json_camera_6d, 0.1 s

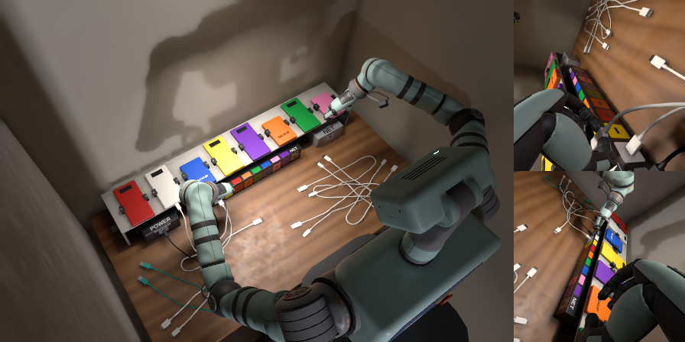R 249 -164 1340, -6 47 88, -94 26 -20, 11, tips 14 22 90, 14 56 91, 5 37 63. L -115 84 1344, -20 30 93, -83 46 -32, 3, tips 14 -29 90, 15 -50 91, 5 -38 52. Base. Camera 2074, 2 -54 -84
{"right": {"position": [0.249, -0.164, 1.340], "rotation": [0.329, 0.841, -0.429, -0.943, 0.265, -0.204], "gripper": 0.011, "thumb": [0.014, 0.022, 0.090], "index": [0.014, 0.056, 0.091], "middle": [0.005, 0.037, 0.063]}, "left": {"position": [-0.115, 0.084, 1.344], "rotation": [0.526, 0.836, -0.155, -0.827, 0.461, -0.321], "gripper": 0.003, "thumb": [0.014, -0.029, 0.090], "index": [0.015, -0.050, 0.091], "middle": [0.005, -0.038, 0.052]}, "base": [0.000, 0.000, 0.000]}

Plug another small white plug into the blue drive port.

{"right": {"position": [0.249, -0.164, 1.340], "rotation": [0.329, 0.841, -0.429, -0.943, 0.265, -0.204], "gripper": 0.011, "thumb": [0.014, 0.022, 0.090], "index": [0.014, 0.056, 0.091], "middle": [0.005, 0.037, 0.063]}, "left": {"position": [-0.130, 0.081, 1.347], "rotation": [0.526, 0.831, -0.183, -0.832, 0.459, -0.310], "gripper": 0.001, "thumb": [0.015, -0.034, 0.088], "index": [0.016, -0.045, 0.088], "middle": [0.005, -0.038, 0.052]}, "base": [0.000, 0.000, 0.000]}
